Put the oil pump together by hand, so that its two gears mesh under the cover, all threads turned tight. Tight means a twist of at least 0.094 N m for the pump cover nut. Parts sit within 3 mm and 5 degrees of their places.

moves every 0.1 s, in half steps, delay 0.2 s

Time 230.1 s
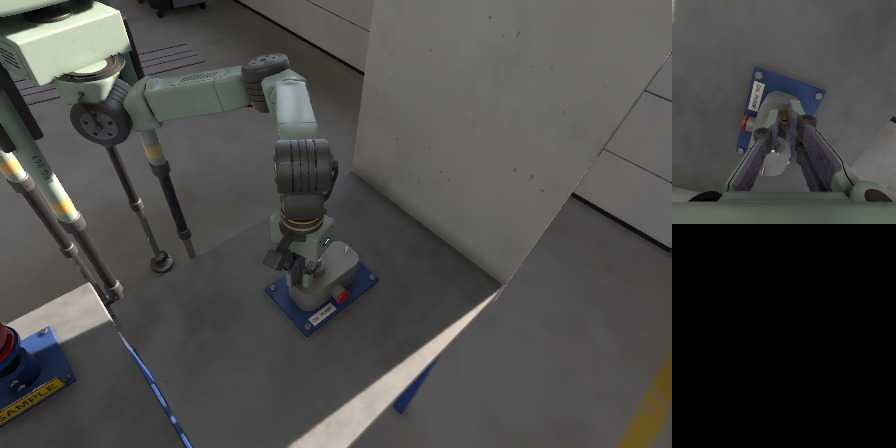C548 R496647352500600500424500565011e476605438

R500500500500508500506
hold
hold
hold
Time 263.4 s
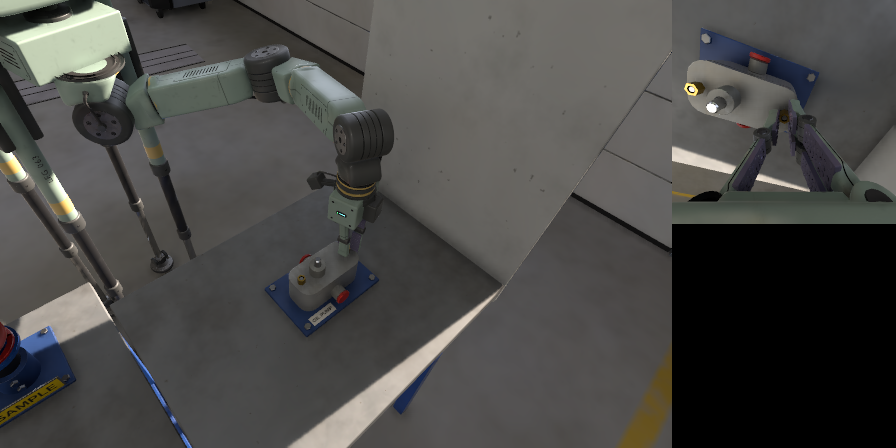C548 R517646371500600500565500576011e475605448

R502500500500510500509
hold
hold
hold
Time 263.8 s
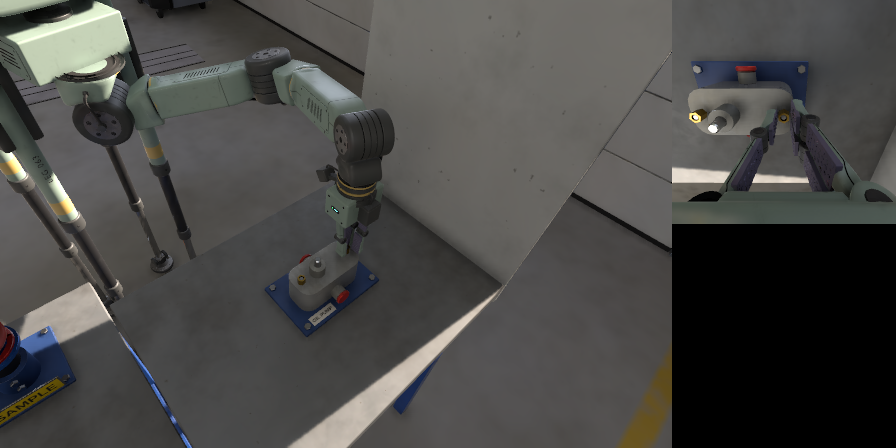C548 R517646371500600500574500567020e475606448

hold
R498500500500452500500
R498500500500406500500
R498500500500390500500
R500500500500392500500
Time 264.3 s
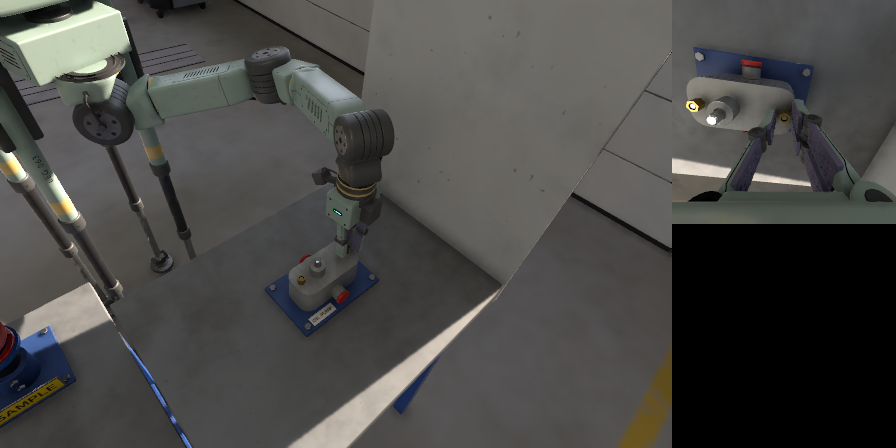C548 R517646371500600500547500588020e475605449

R500500500500390500500e494478501
R500500500500388500500
R500500500500390500500
R500500500500392500500
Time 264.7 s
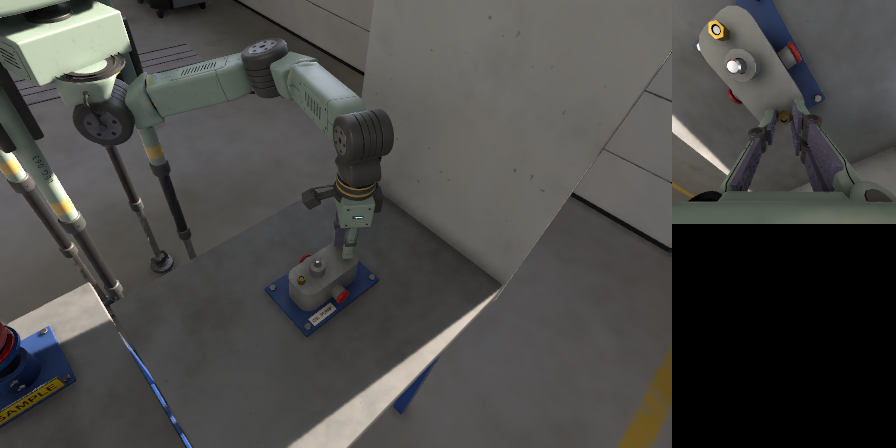C548 R516647371500600500465500594020e474601449

R502500500500390500500
R502498500500390500500
R500500500500390500500
R500500500500390500500
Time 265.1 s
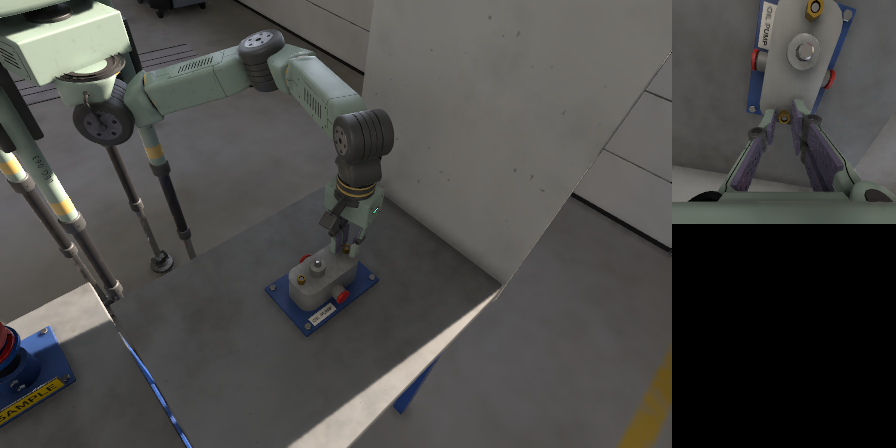C548 R517647371500600500407500538020e473597449

R500500502500390500500
R500500502500388500500
R498500500500390500500e496492501
R500500500500392500500e500502500
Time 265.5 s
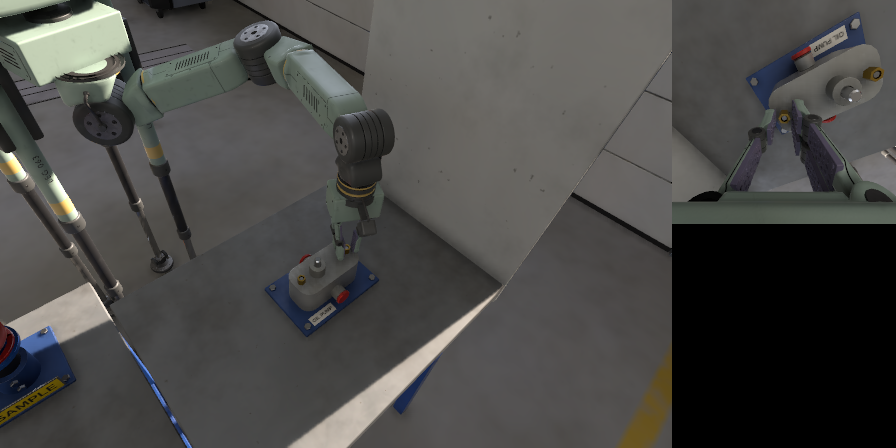C548 R517647371500600500410500456020e471593449

R500500500500392500500
R500500500500390500500e502504502
R498498500500390500500
R500500500500396500500e498496500
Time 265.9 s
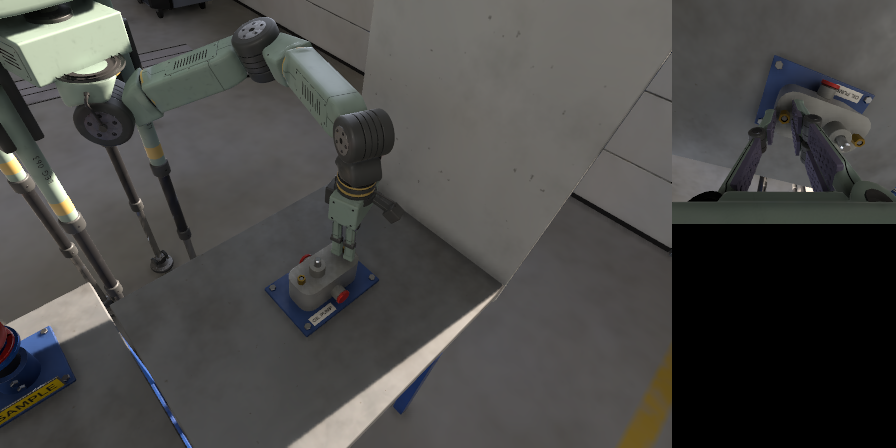C548 R517646371500600500471500404020e471593449

R500500500502438500500
R500500500500478500500
hold
R500500500500500500480
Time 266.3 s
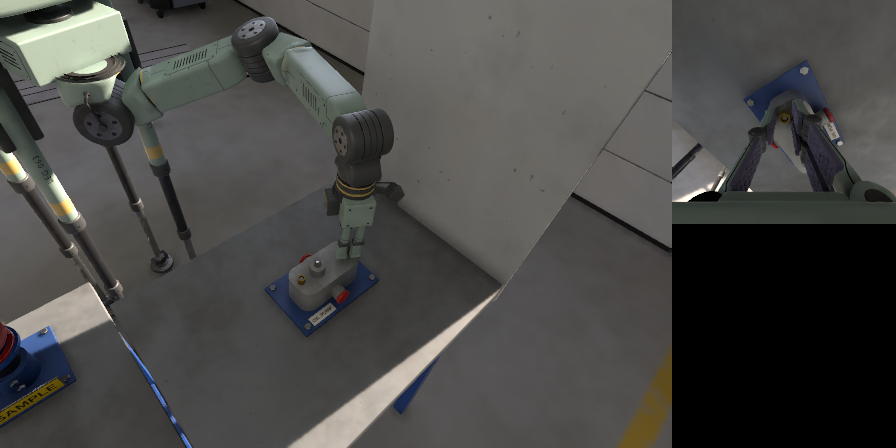C548 R517647371500600500521500402020e471593449

hold
hold
hold
hold
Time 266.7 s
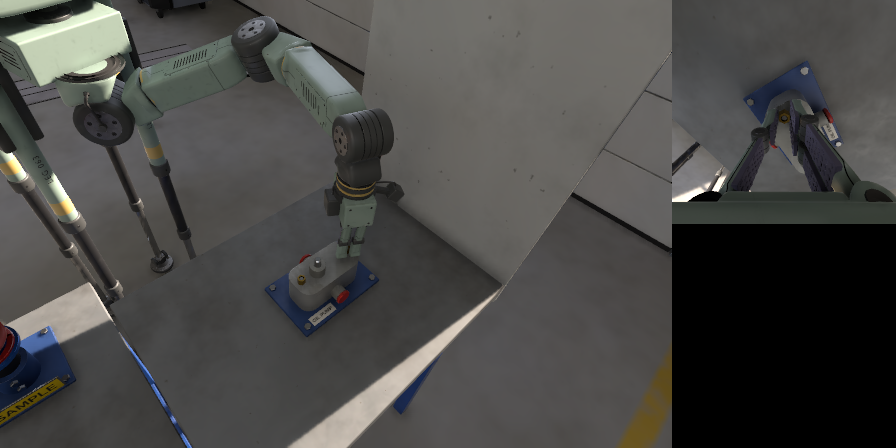C548 R517647371500600500521500402013e471593448

hold
hold
hold
R500500500500508500500
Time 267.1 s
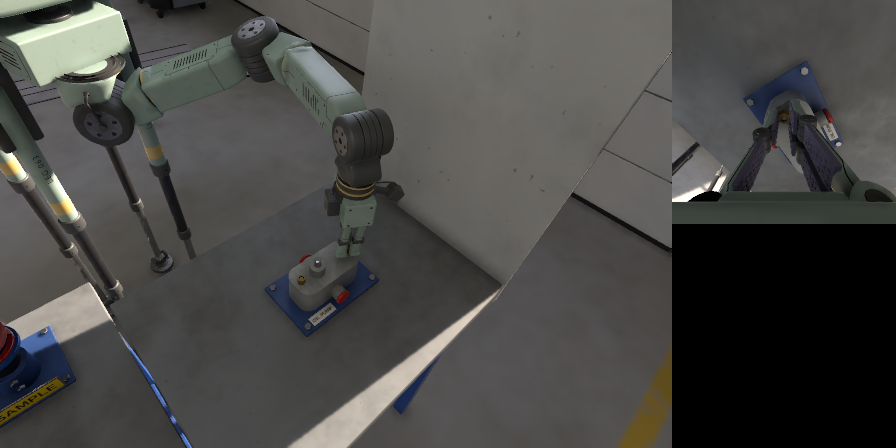C548 R517647371500600500521500402012e471593449

R500500500500546500500
R500500502500586500500
R500500502500606500500
R500500500500608500500
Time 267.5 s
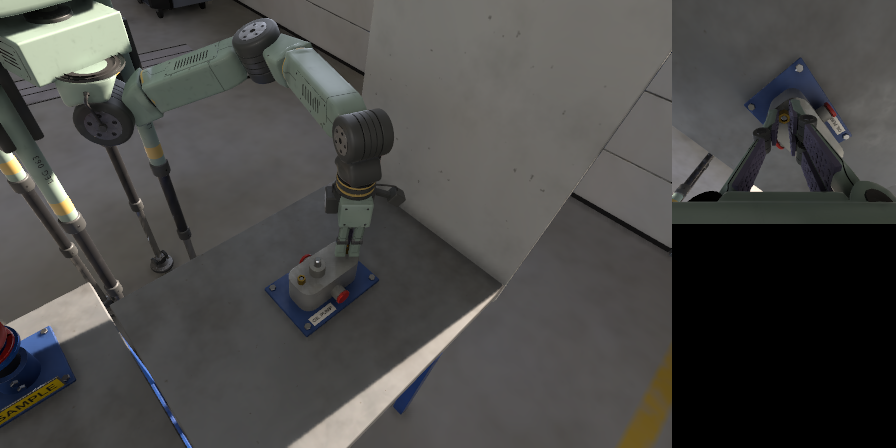C548 R517647371500600500487500401012e472594449

R500500500500610500500
R500500500500608500500
R500500500500608500500
R500500500500610500500
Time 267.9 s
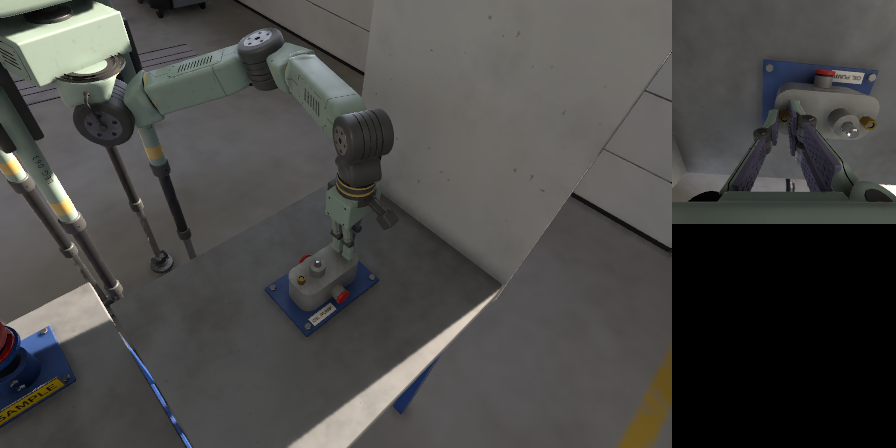C548 R517647371500600500419500442011e473598449

R500500500500608500500
R500500500500606500500
R500500500500610500500
R500500500500610500500
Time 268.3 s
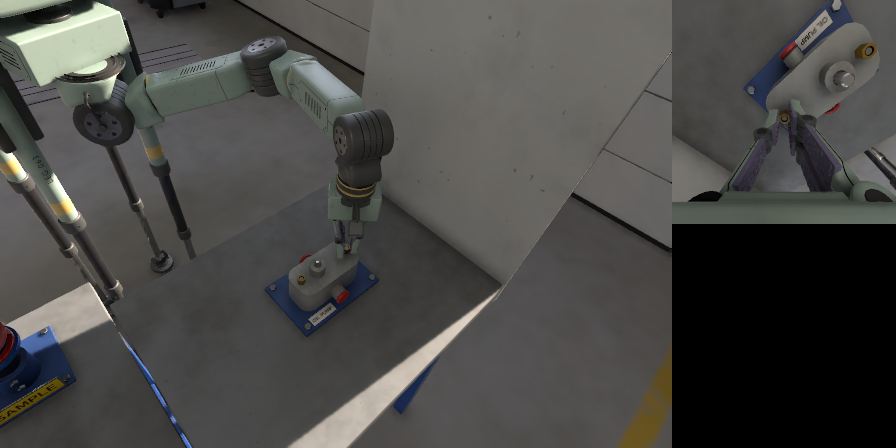C548 R517647371500600500402500520011e474602449

R500500500500610500500
R500500500500608500500
R500500500500608500500
R500500500500608500500
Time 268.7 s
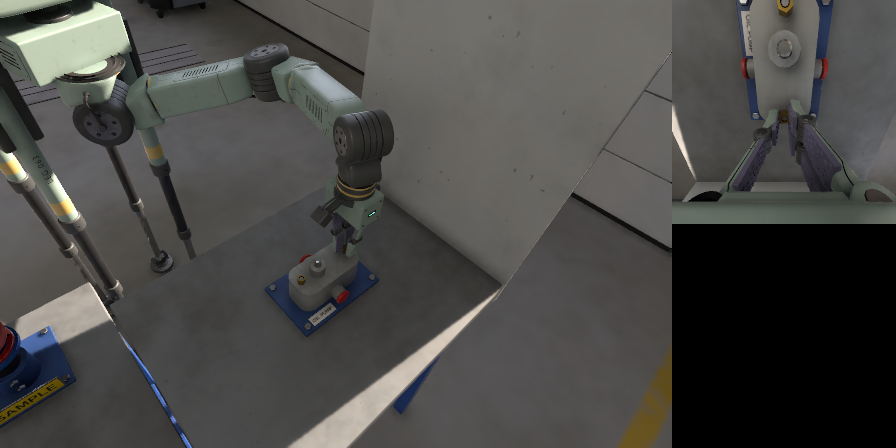C548 R517647371500600500450500586011e475605448

R500500500500608500500e498496502
R500500500500608500500e496486503
R500500500500610500500
R500500500500602500500
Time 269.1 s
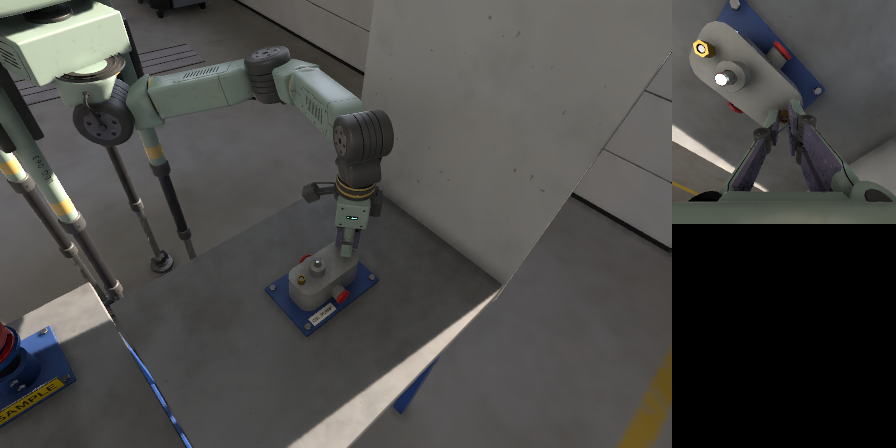C548 R517647371500600500528500596011e475604448

R500500500500564500500
hold
hold
hold
